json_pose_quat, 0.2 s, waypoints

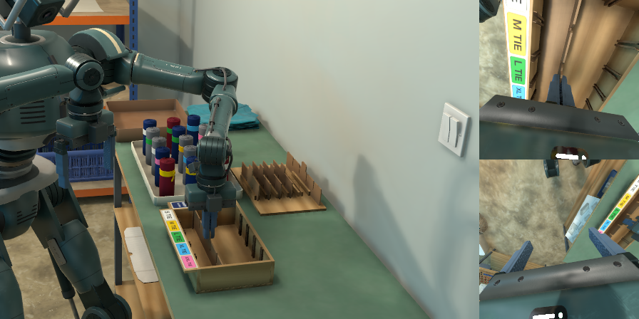R 389 -143 290, 0 0 -100, 0 100 0, 110. L 487 141 70, 0 0 -100, 61 79 0, 2. Base. Camera 1396 -1069 921, -52 75 -40, 81 59 6
{"right": {"position": [0.389, -0.143, 0.290], "rotation": [0.000, 0.000, -1.000, 0.000], "gripper": 0.110}, "left": {"position": [0.487, 0.141, 0.070], "rotation": [0.000, 0.322, 0.947, 0.000], "gripper": 0.002}, "base": [0.000, 0.000, 0.000]}

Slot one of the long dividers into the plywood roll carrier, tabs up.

{"left": {"position": [0.487, 0.141, 0.066], "gripper": 0.000}}
